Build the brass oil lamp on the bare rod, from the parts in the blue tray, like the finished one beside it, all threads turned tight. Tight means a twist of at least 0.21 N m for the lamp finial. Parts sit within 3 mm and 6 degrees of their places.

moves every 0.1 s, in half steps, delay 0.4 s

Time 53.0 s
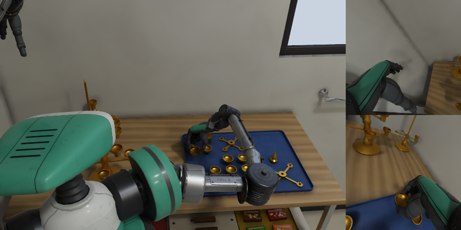C536 R523724501487598484420500560023t515521624i515571625m507545563r490542556l478541551e563682415 L390597464491599508575512435096t515512623i521394624m504394625r487393622l472396602e385610388

R392476519500482500500
R392476519500482500500
R392474519502482501500
R392474519502482501500
R392474519499482502500
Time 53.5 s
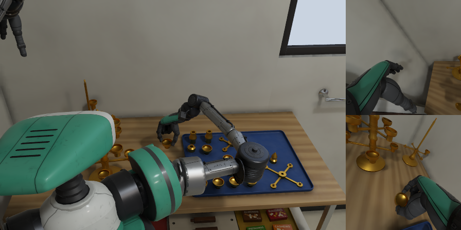C536 R495718506490598482411500545023t515521624i515571625m507545563r490542556l478541551e559676432 L390597464491599508575512435096t515512623i521394624m504394625r487393622l472396602e385610388

R392476519499480502500
R392476519502480501500e427462574
R392476519502482501500
R391474521502482501500
R392476519500482500500
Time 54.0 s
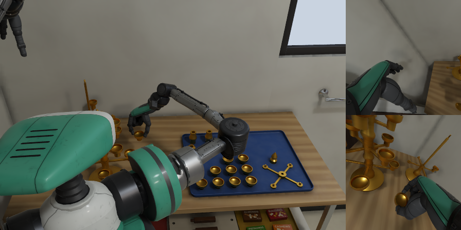C536 R467712511494598480404500529023t515521624i515571625m507545563r490542556l478541551e547668453 L390597464491599508575512435096t515512623i521394624m504394625r487393622l472396602e385610388

R392476517500482500500
R394478518502482501500e394482540
R400482517502482501500e395486530
R424494513501488502500e418494520
R450506508499492502500
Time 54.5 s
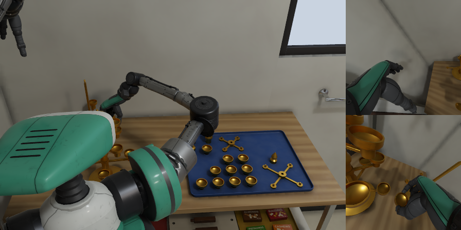C536 R439705517498598480401501512023t515521624i515571625m507545563r490542556l478541551e525660470 L390597464491599508575512435096t515512623i521394624m504394625r487393622l472396602e385610388

R478506505
R494502500502498501500
Rt503520495r500501499
hold
R500500500
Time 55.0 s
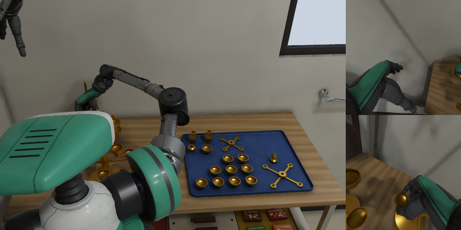C536 R417703521500598480400500499023t515521624i515571625m507545563r490542556l478541551e502658478 L389597464491599508575512435096t515512623i521394624m504394625r487393622l472396602e385610388

hold
R501504502
R501510504
R501518504
R501520502
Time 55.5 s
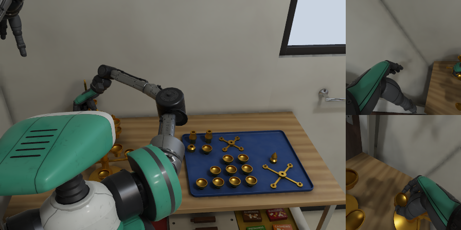C536 R416703521500598480400500498023t516521624i515571625m507545563r490543556l478541551e500658478 L390597464491599508575512435096t515512623i521394624m504394625r487393622l472396602e385610388

R502520501
R501520496
R501516496t500510498i501490498
R501508498t499500500i500499500
Rt500499500i500501500
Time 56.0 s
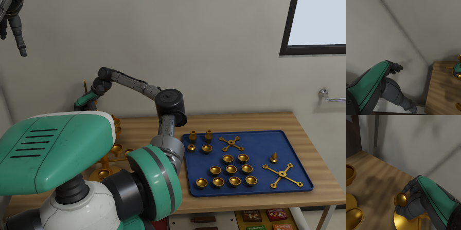C536 R416706522500598480400500498023t516521624i515571625m507545563r490543556l478541551e500659478 L390597464491599508575512435096t515512623i521394624m504394625r487393622l472396602e385610388

Rt500499500i500502500
Rt500499500i500502500
Rt500498500i500502500
Rt500492500i500508500m500499504r500498504l500500502
Rt500493500m500499506l500499503
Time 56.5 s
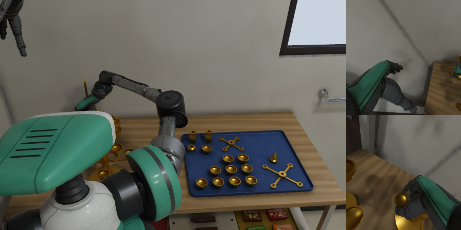C536 R416710522500598480400500498026t516519624i515573626m507545563r490543556l478541551e501661478 L390597464491599508575512435096t515512623i521394624m504394625r487393622l472396602e385610388

Rt499495500m500500506r500498507l501498506
Rt499499500m500500506
Rm500500505r500499504l500500503
Rm500499504r500500502l500500502
Rr500500502l500500502
Rr500500502
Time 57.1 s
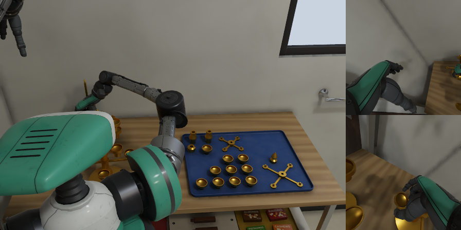C536 R416710522500598480400500498037t516511624i515582626m507544568r490541560l478540555e501661478 L390597464491599508575512435096t515512623i521394624m504394625r487393622l472396602e385610388

hold
hold
R502478499
R509458498502502501500
R536446497506510500500e547470487
R568452493511516499500
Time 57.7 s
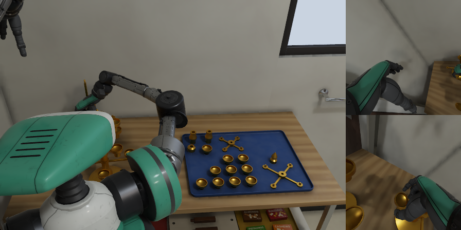C536 R416710522500598480400500498036t515511624i515582626m507543574r490540566l478539559e501661478 L390597464491599508575512435096t515512623i521394624m504394625r487393622l472396602e385610388

R595476492515522500500
R606504491517526498500
R608520489517526498500
R606522489517526498500
R606522489516526496500
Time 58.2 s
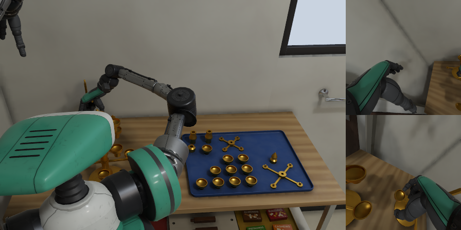C536 R425700521499599486400500506036t515511624i515582626m507543574r490540566l478539559e510656476 L389597464491599508575512435096t515512623i521394624m504394625r487393622l472396602e385610388

R606520491516526494500
R606520491516524494500
R606522491514524493500
R606522491515526491500
R606524491515526491500e546548421
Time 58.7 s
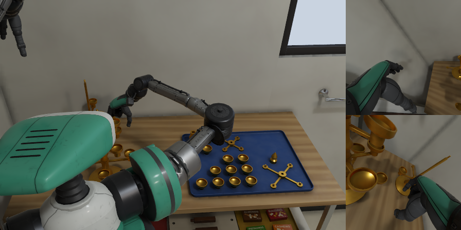C536 R453706519500600501405499530036t515511624i515582626m507543574r490540566l478539559e539662461 L390597464491599508575512435096t515512623i521394624m504394625r487393622l472396602e385610388

R603522492515526490500e539550421
R603522492515526490500
R603522492513526489500
R605522492513526489500
R603522492513526489500e513530425
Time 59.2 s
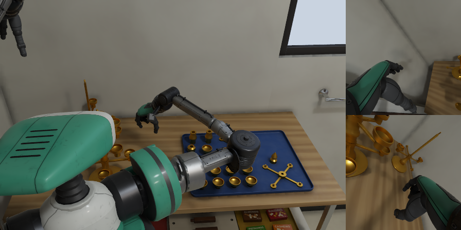C536 R481712517507599514414499551036t515511624i515582626m507543574r490540566l478539559e555674441 L390597464491599508575512435096t515512623i521394624m504394625r487393622l472396602e385610388

R603524492512526487500e508530430
R603522492512526487500
R603522494512526487500
R601526493510526486500
R592526495507524487500e500510454
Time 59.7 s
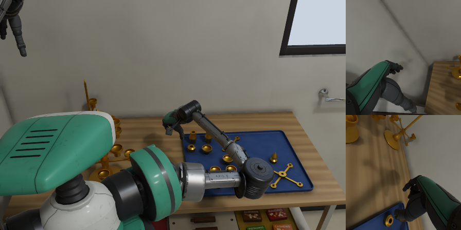C536 R509718515521595523429499570036t515511624i515582626m507543574r490540566l478539559e561684421 L390597464491599508575512435096t515512623i521394624m504394625r487393622l472396602e385610388

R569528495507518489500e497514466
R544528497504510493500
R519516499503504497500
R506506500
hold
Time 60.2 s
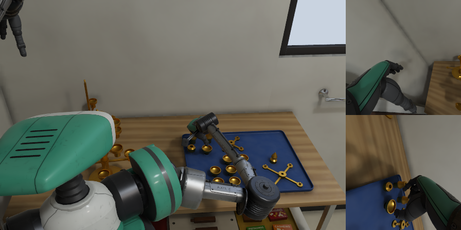C536 R535724513537590524446499584036t515511624i515582626m507543574r490540566l478539559e562688405 L390597464491599508575512435096t515512623i521394624m504394625r487393622l472396602e385610388

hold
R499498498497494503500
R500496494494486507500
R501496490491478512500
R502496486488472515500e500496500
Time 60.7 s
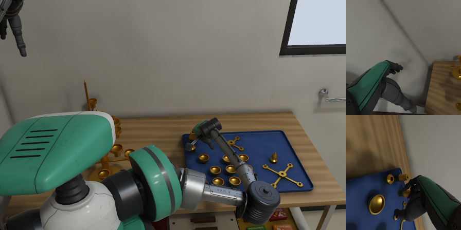C536 R539727513539588525448499586036t515511624i515582626m507543574r490540566l478539559e562689402 L390597464491599508575512435096t515512623i521394624m504394625r487393622l472396602e385610388

R502494486485468517500e499504502
R501494488486468515500
R501494488484466514500
R499494487482466514500
R499494489482468514500
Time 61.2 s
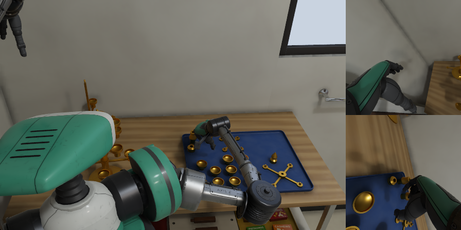C536 R538727510527593524434500576036t515511624i515582626m507543574r490540566l478539559e562688401 L390597464491599508575512435096t515512623i521394624m504394625r487393622l472396602e385610388

R499494489480468511500
R499494489480468511500e499496543
R499494489479466509500
R499496489480466507500
R499496489478468507500
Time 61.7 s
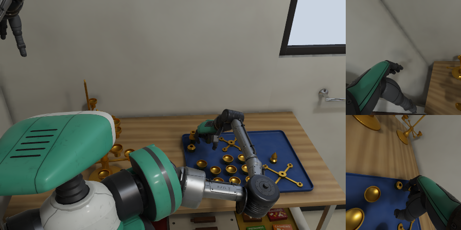C536 R538726507508598515415499553036t515511624i515582626m507543574r490540566l478539559e562688407 L390597464491599508575512435096t515512623i521394624m504394625r487393622l472396602e385610388

R497498489478468507500
R496496491478468505500
R496498491479468503500
R496502491479470501500
R498510493484476500500
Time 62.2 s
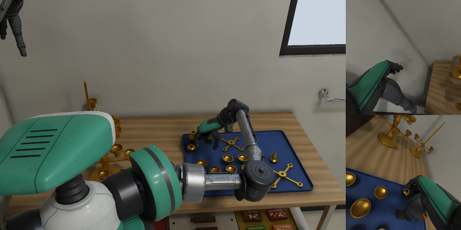C536 R537724504498600498403499526036t515511624i515582626m507543574r490540566l478539559e562684418 L390597464491599508575512435096t515512623i521394624m504394625r487393622l472396602e385610388

R497516495488484499500
R499512498
R501504498498498499500
R500500500
hold
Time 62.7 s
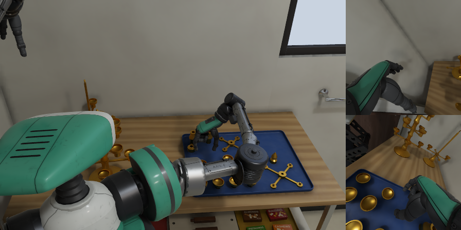C536 R536725501499598482400499502036t515511624i515582626m507543574r490540566l478539559e559679431 L390597464491599508575512435096t515512623i521394624m504394625r487393622l472396602e385610388

R499500498
R495496486
R493492473
R488490460
R486494453e510524455
R487502462
